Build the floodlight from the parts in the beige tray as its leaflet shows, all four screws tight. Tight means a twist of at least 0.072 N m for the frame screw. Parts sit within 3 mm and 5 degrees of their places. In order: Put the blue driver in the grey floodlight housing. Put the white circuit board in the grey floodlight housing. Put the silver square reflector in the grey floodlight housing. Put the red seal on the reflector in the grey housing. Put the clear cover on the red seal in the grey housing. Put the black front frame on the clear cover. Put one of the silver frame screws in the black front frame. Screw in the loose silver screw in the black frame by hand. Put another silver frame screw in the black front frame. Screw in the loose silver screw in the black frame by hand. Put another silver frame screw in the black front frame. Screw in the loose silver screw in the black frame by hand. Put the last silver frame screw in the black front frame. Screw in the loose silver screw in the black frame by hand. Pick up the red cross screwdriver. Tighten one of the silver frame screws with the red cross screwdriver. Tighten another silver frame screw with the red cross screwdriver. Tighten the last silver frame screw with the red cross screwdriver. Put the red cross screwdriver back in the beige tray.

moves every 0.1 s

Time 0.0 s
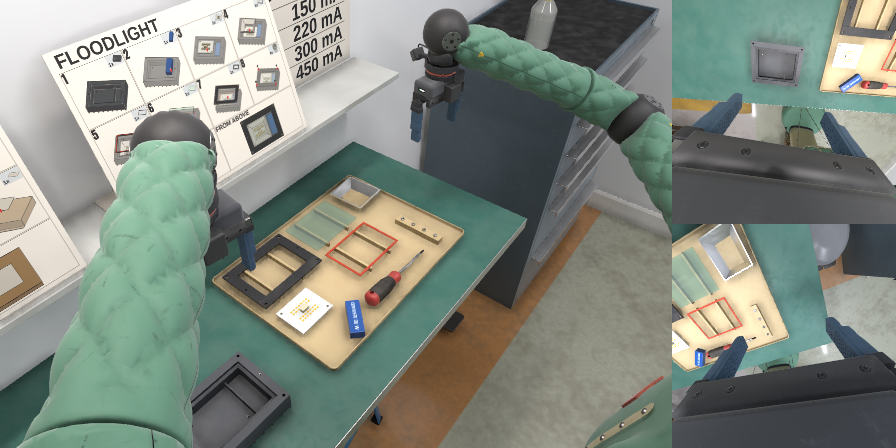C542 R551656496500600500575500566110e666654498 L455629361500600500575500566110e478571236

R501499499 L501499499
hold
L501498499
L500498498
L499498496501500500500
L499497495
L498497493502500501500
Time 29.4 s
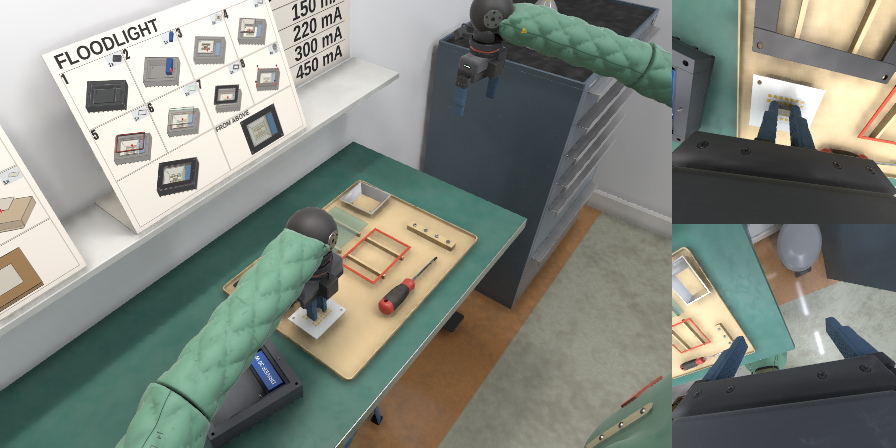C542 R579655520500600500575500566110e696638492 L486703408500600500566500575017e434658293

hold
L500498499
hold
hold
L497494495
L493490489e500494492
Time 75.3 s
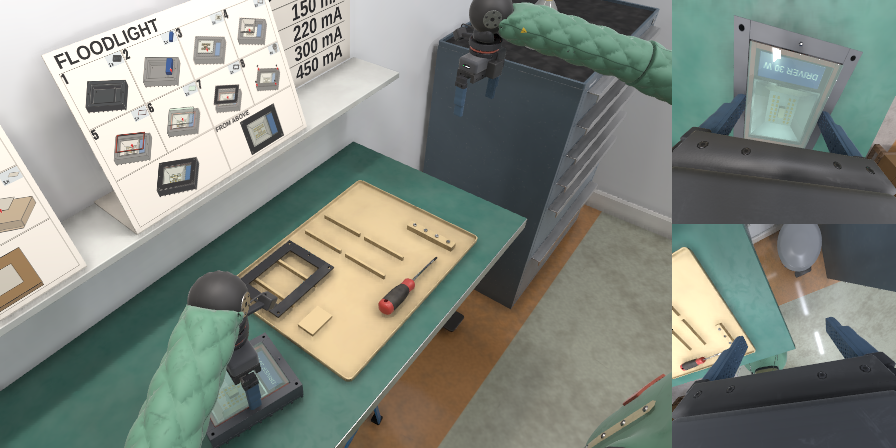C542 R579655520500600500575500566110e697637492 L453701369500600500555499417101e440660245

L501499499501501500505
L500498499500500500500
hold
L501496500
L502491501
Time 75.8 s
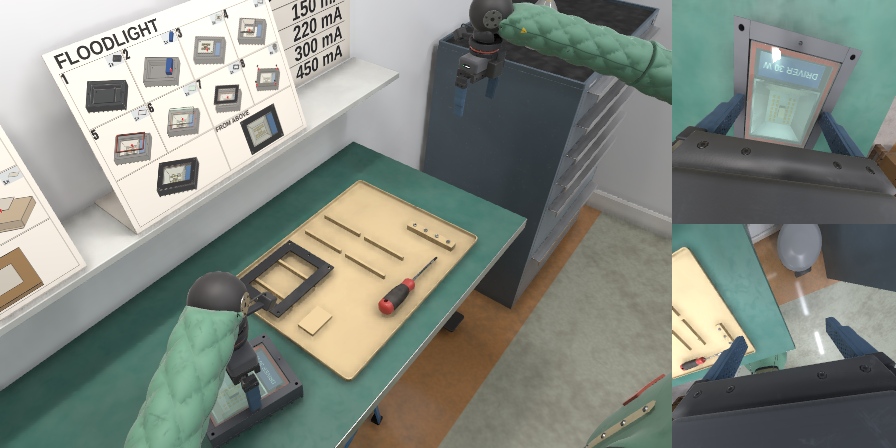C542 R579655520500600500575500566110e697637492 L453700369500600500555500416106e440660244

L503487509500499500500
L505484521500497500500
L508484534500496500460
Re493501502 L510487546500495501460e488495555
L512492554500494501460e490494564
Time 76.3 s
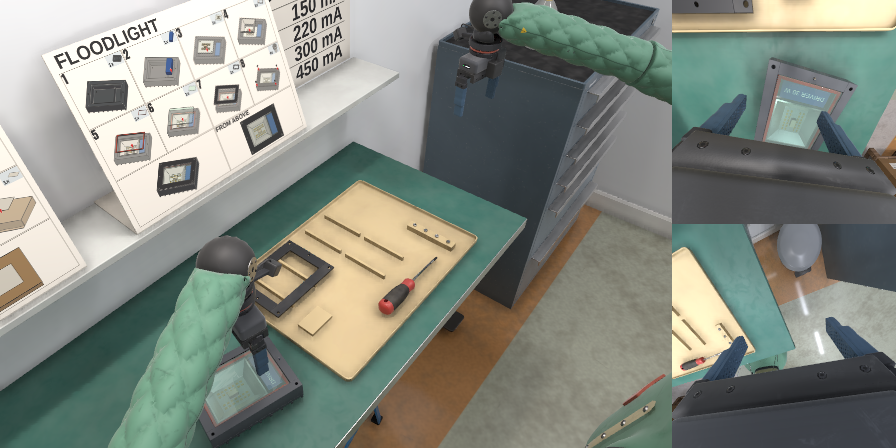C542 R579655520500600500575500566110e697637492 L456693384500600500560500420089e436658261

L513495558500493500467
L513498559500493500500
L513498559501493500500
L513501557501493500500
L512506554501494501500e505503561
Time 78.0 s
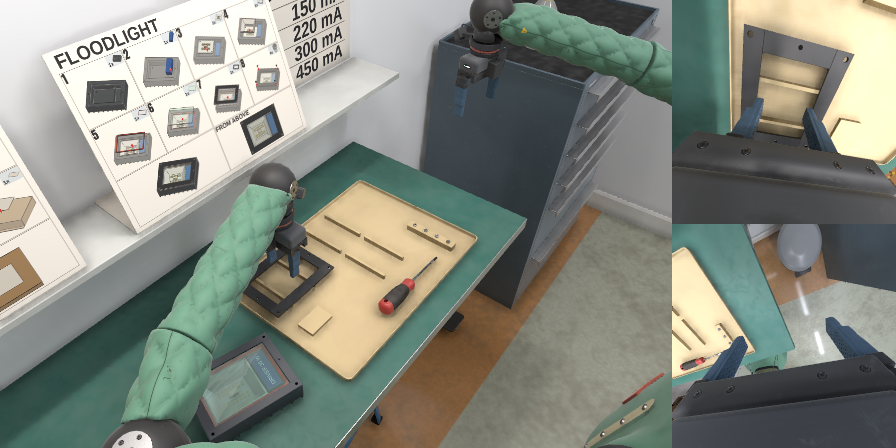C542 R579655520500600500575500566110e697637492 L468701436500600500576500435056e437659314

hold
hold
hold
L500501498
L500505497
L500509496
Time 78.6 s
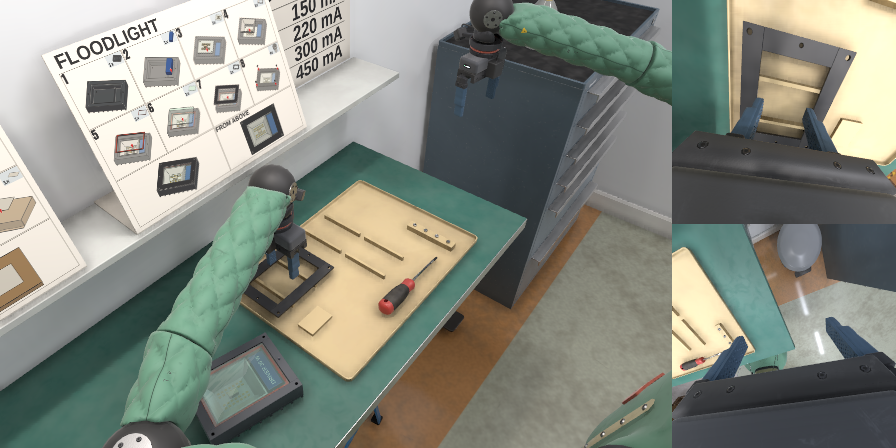C542 R579655520500600500575500566110e697637492 L468702436500600500576500435056e437660313

L500511496500499500500
L500510497
L500506498
L500502499
L500500499
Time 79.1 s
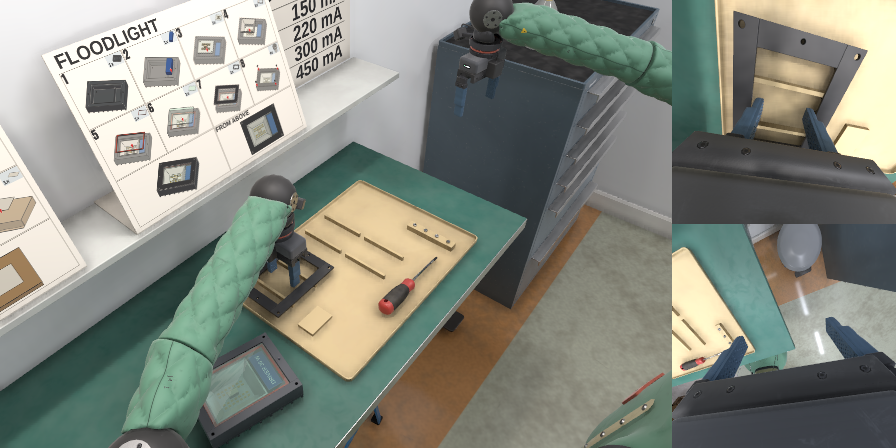C542 R579655520500600500575500566110e697637492 L468707435500600500576500435056e437662312

hold
hold
hold
L500498499500500500516
hold
hold
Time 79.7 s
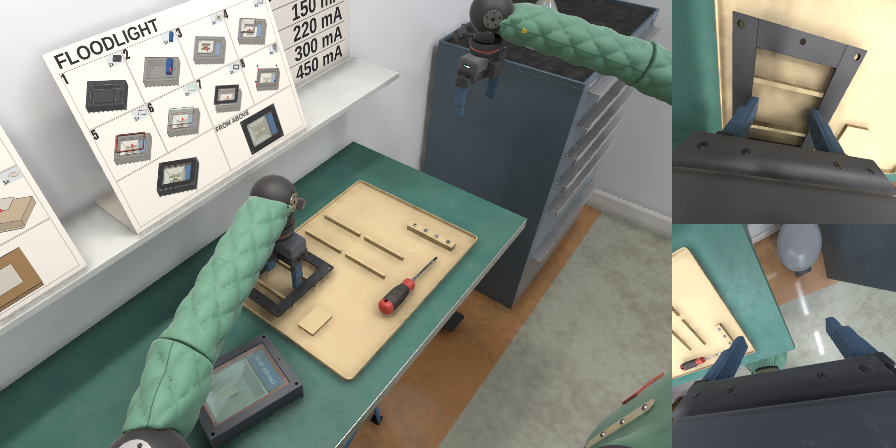C542 R579655520500600500575500566110e697637492 L468707435500600500576500435069e437662313

hold
L500496498
L500490498
L500485499
L500484499
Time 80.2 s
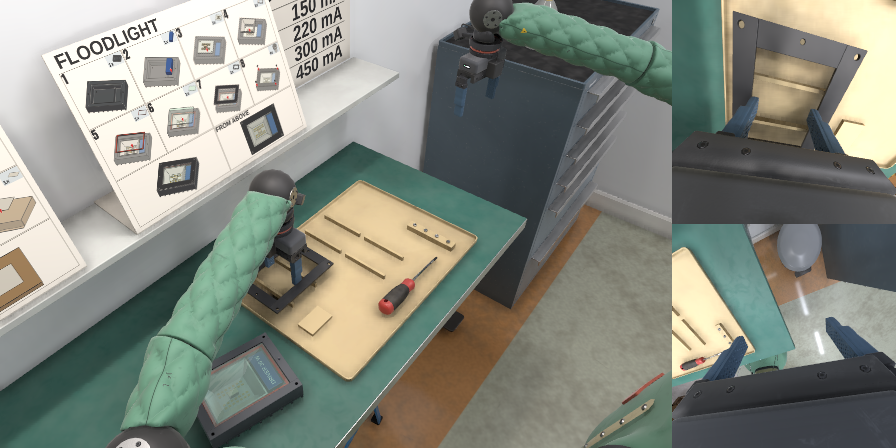C542 R579655520500600500575500566110e697637492 L468703435500600500576500435069e437661313

L500488499
L500493499
hold
hold
L500496496500501500500
L499493492
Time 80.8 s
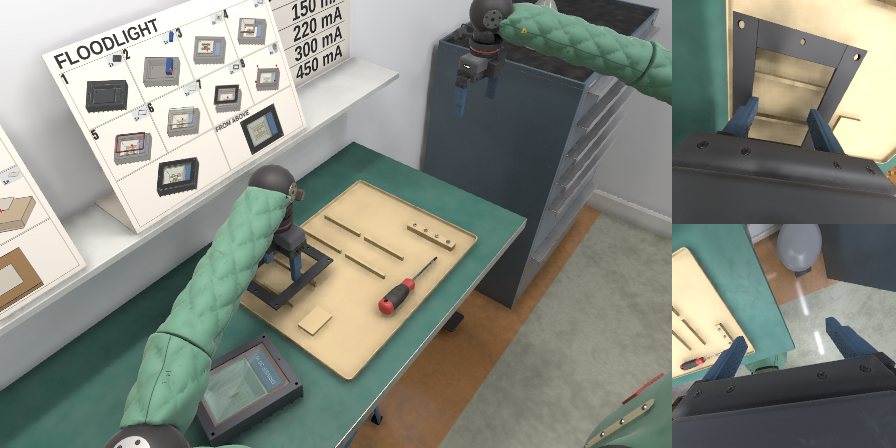C542 R579655520500600500575500566110e697637492 L467701435500600500576500435069e437660313

L497489485501502500500e498496492
L496485478501503500500e497495484
L494482469500504500500e496496476
L491484461500506500500e496496469
L489488452500507500500
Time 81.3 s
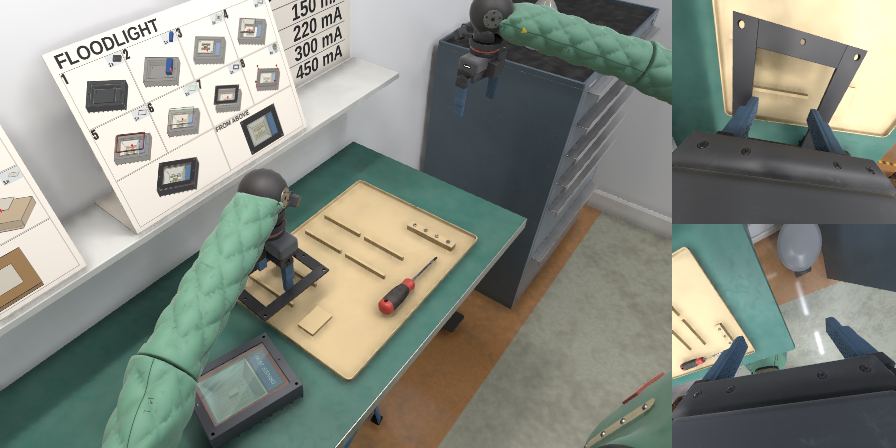C542 R579655520500600500575500566110e697637492 L464694421500600500571501430069e435656299

L488493445499507500500
L488496443499507500500
L488499443500507499500
L489502447500507499500e504502451
L491504454500506500500
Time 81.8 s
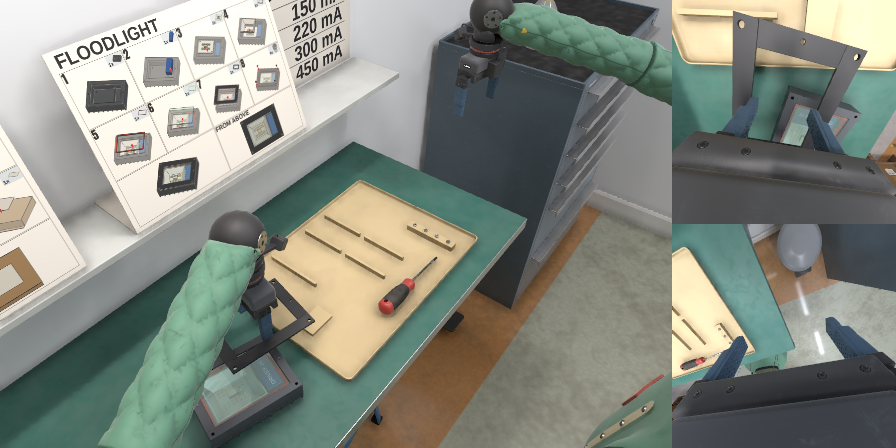C542 R579655520500600500575500566110e697637492 L458693391500600500561500420069e435657268

L493504464500504500500
L494504472499503500500
L496502481499503500500
L498500489
L500499495
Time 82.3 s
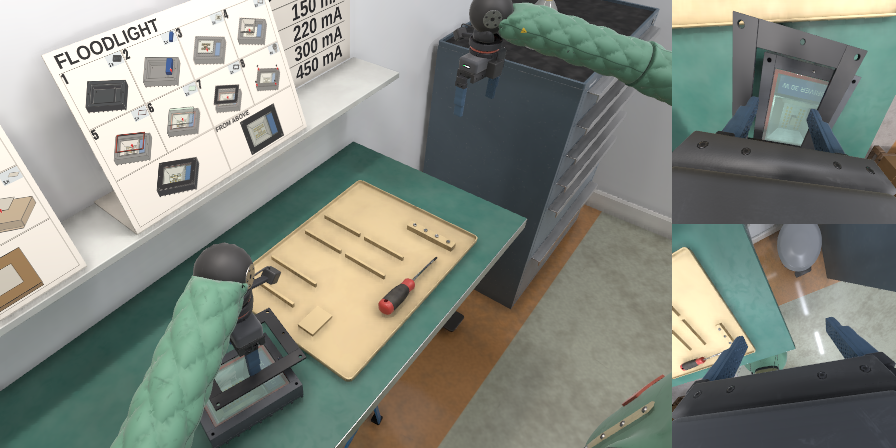C542 R579655520500600500575500566110e697637492 L454695378500600500556500417069e437658254

L501499498
hold
hold
hold
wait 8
L499498494
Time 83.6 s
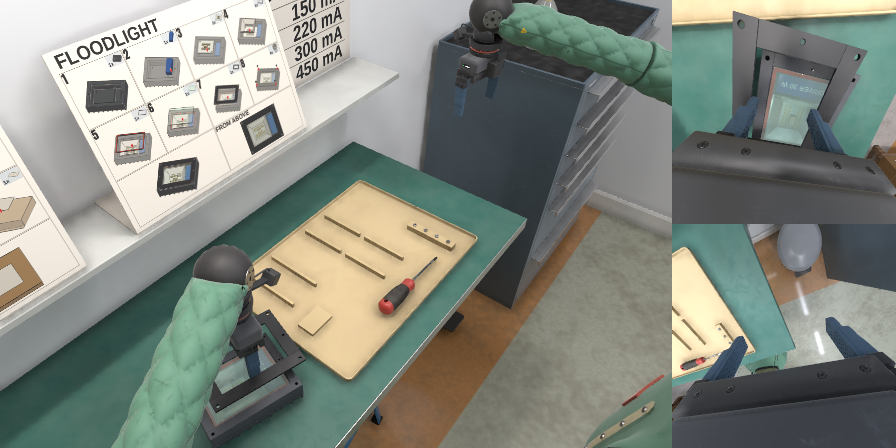C542 R579655520500600500575500566110e697637492 L454695378500600500556500417069e437658254

L498499488
L498500481
L497501478
L498504485
L499508493
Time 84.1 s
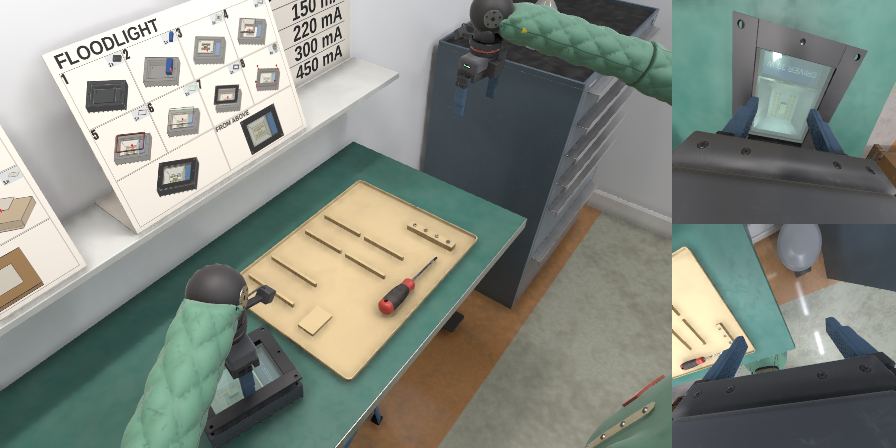C542 R579655520500600500575500566110e697637492 L453697369500600500556500417069e439659245

L500509498
L501507499
L501502500
hold
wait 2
L501498499500500500492
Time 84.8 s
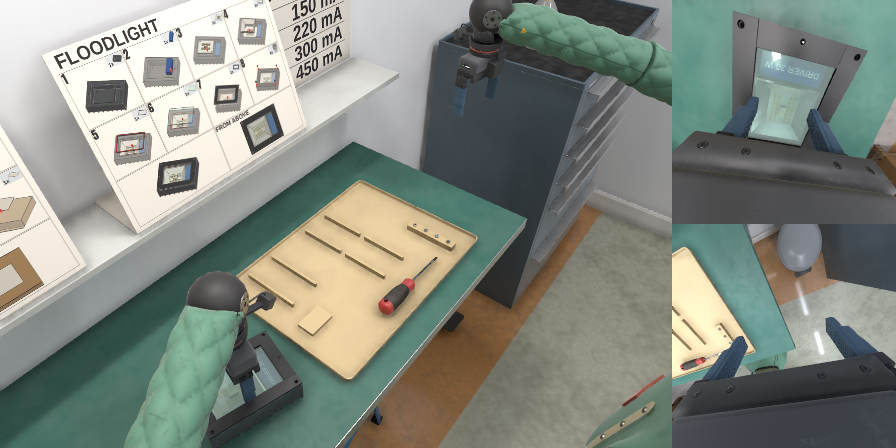C542 R579655520500600500575500566110e697637492 L453700369500600500556500417069e440660244

hold
hold
hold
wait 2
L501496500
L502491501
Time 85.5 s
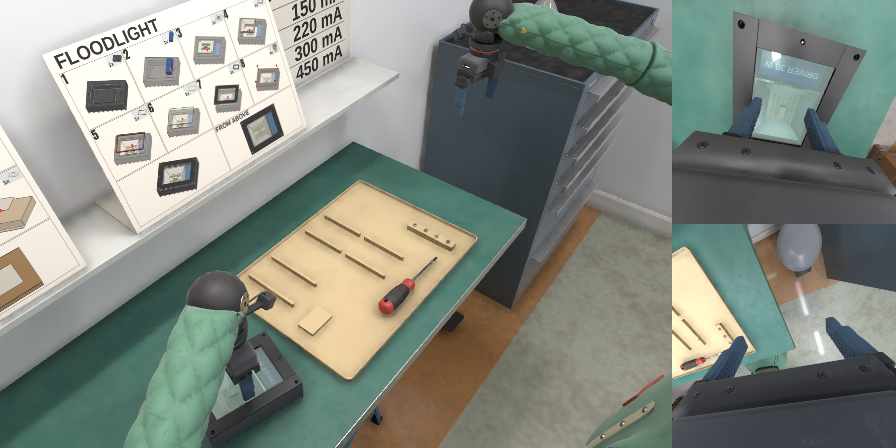C542 R579655520500600500575500566110e697637492 L453700369500600500556500417061e440660245

L508485509500499500460
L518483520500497500500e491495529
L528484532500495500500e490493544
L536489541500493500500e489494556
L542494548500492500500
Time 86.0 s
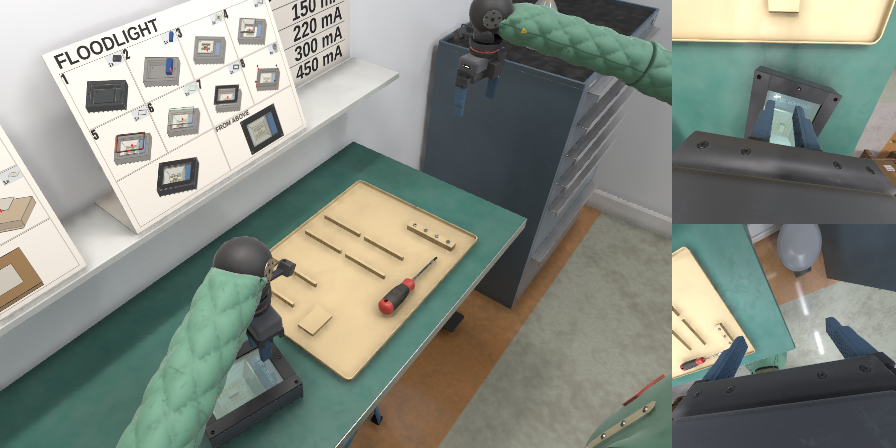C542 R579655520500600500575500566110e697637492 L464693383500600500562500421021e436657261

L543496550500491500500
L543498549501491500500
L542499548501492500500e500500568
L544498550501492500500e503496569
L544499550501492500500
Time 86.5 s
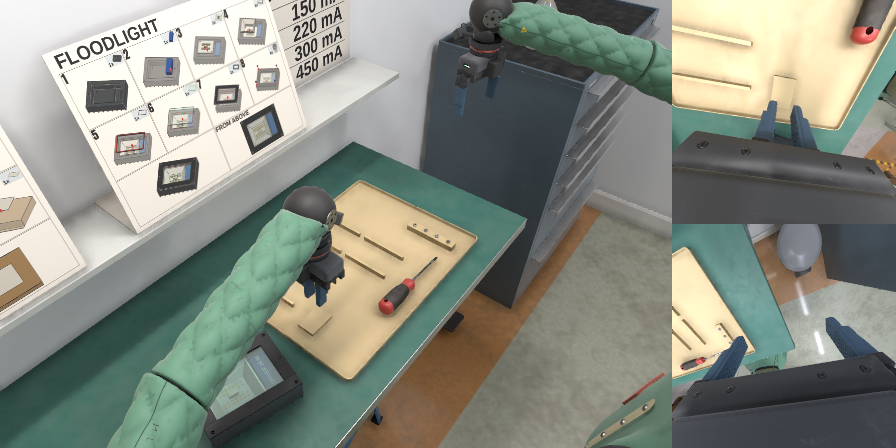C542 R579655520500600500575500566110e697637492 L488692410500600500574500433021e435655298

L542500548500492500500
L542499549500492500500
L541498548501492500500e518499565
L542498548501492500500e521498563
L542498548501492500500e526498564
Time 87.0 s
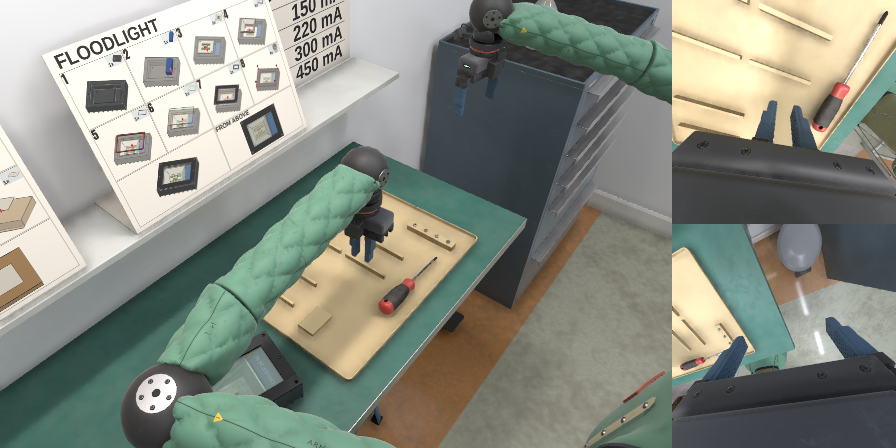C542 R579655520500600500575500566110e697636492 L512692438500600499583500445021e444653333

L543499549501492500500e528500561
L541500548501492500500e531502559
L542503548501492500500e533502556
L537510542501492499500e532507549
L529514534501493499500e527509538
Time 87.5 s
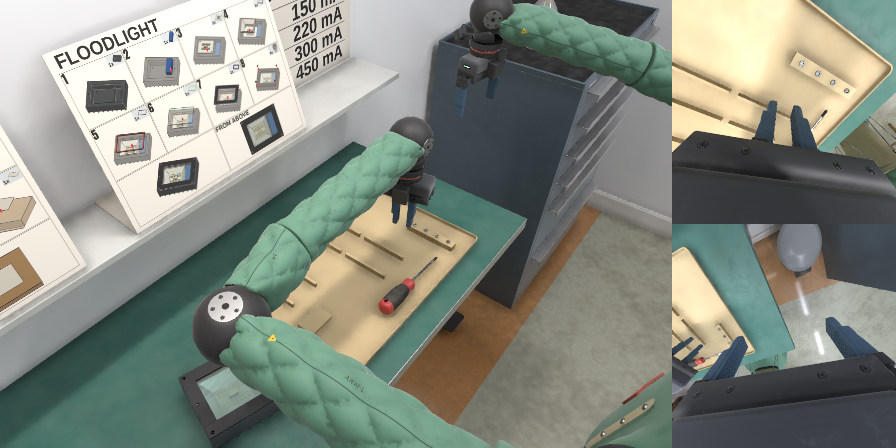C542 R579656520500600500575500566110e696637492 L535695464500600499591500459021e460653363

L521514525501495500500e521510528
L512511514501497500500
L506505506
L502501501
hold
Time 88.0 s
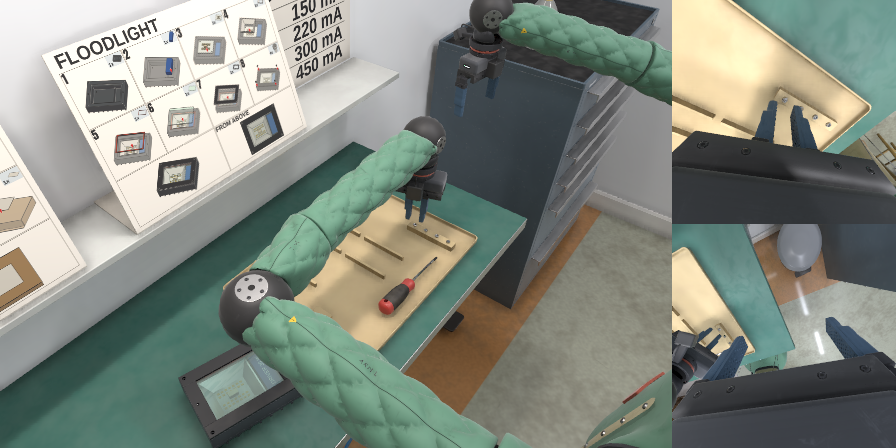C542 R579655520500600500575500566110e696637492 L542700472500600500593500464021e466655371

hold
hold
hold
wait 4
L501502499
L501506500
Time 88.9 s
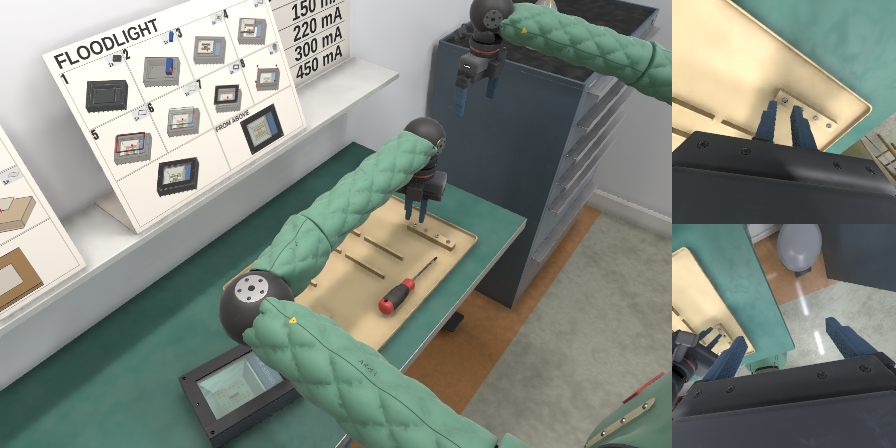C542 R579655520500600500575500566110e696637492 L542701473500600500593500463021e466655371

L501509500
L501510500
L501509500
L501506499
L500502498
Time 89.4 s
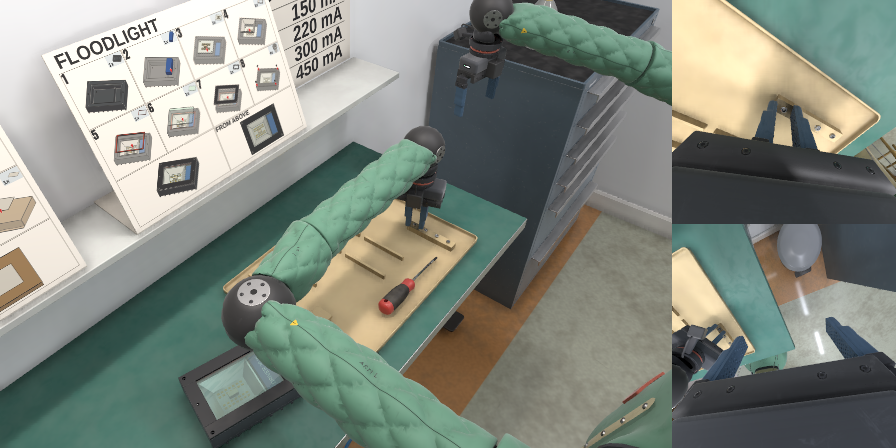C542 R579655520500600500575500566110e696637492 L543707473500600500593500463021e467658372

L500500499500500500486
L500499499
hold
hold
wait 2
L500494499
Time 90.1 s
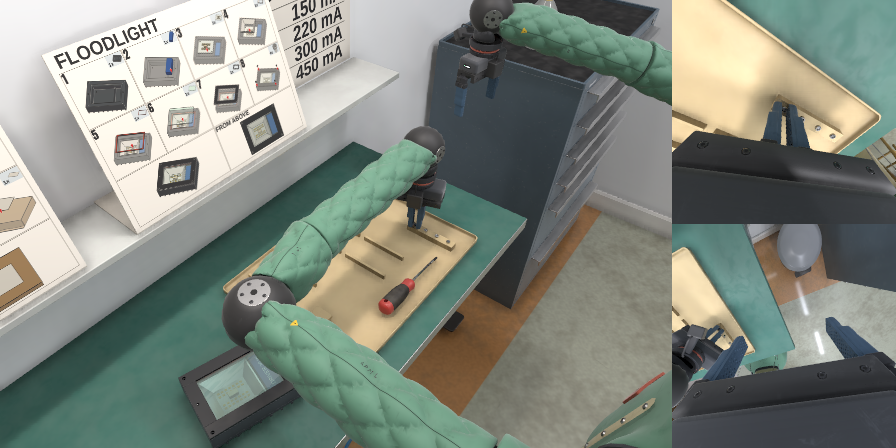C542 R579655520500600500575500566110e696637492 L543707473500600500593500463008e467659372

L499489498500499500500
L497482494500495500500
L494477488500489500500e496490495
L488473479500481500500e490487487
L483472470500474500500
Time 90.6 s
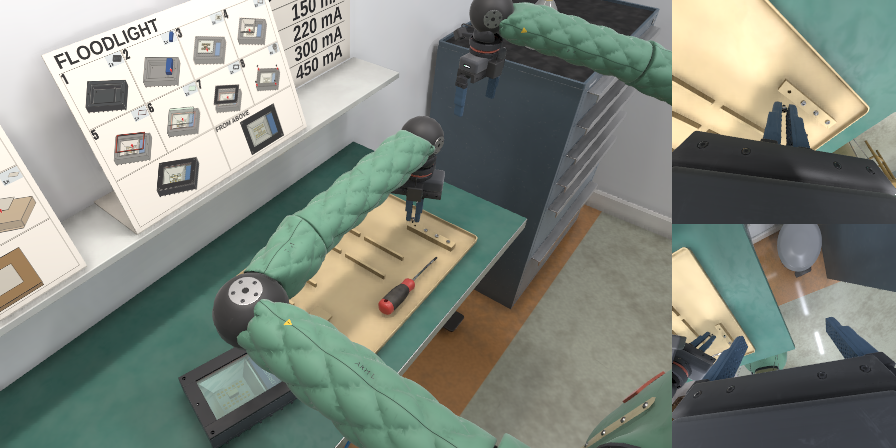C542 R579655520500600500575500566110e696637492 L540697468500600500598500480008e464653368

L476478459500467500500
L472486452500463500500
L469492447500461500500e471498452
L469497446500461500500e473500450
L468499445499461500500e475503448
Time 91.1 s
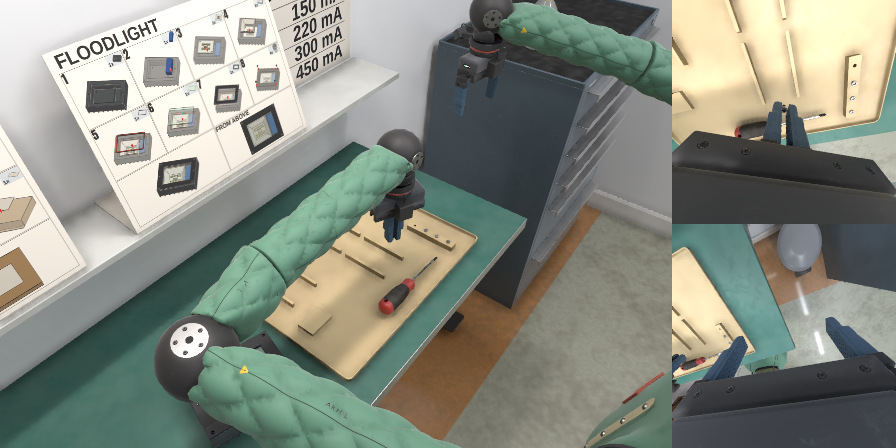C542 R579655520500600500575500566110e697637492 L524690443500600501589500547008e448649343

L468500445499461500500e477502445
L469499446499462500500e480501444
L468499446499462500500e482502441
L468499447500462500500e486502441
L468499446500462500500
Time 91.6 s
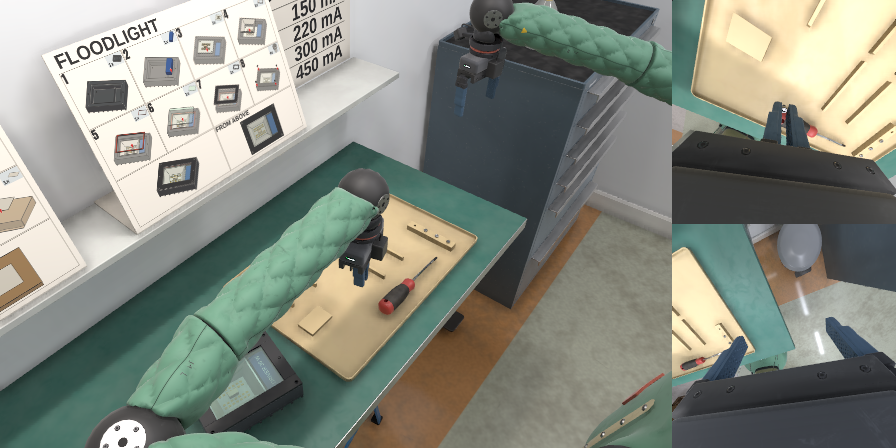C542 R579655520500600500575500566110e697637492 L506691414500600500533500594008e437649309

L469498446500463499500
L469499446499462499500
L468499446499462500500e499503436
L468499447499462500500e503500436
L472500453500466500500
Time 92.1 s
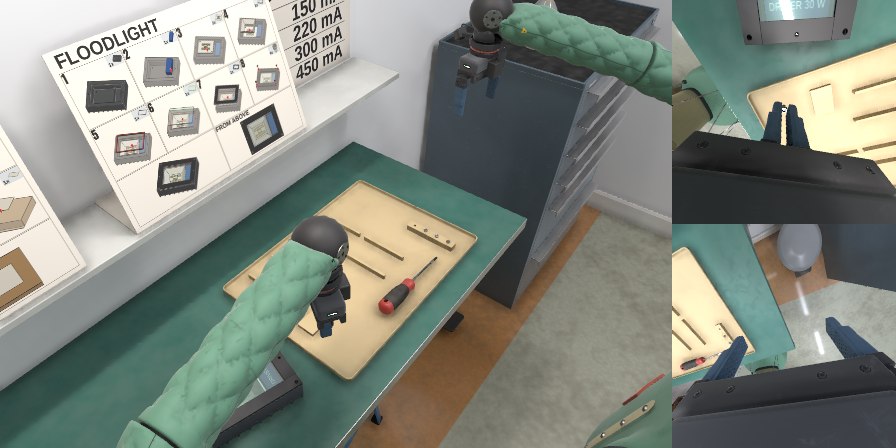C542 R579655520500600500575500566110e697637492 L488691385500600500463500593008e435650272

L476502458500470500500
L481503467499477500500
L486503475499483500500
L490502483500488500500
L494501489500492500500
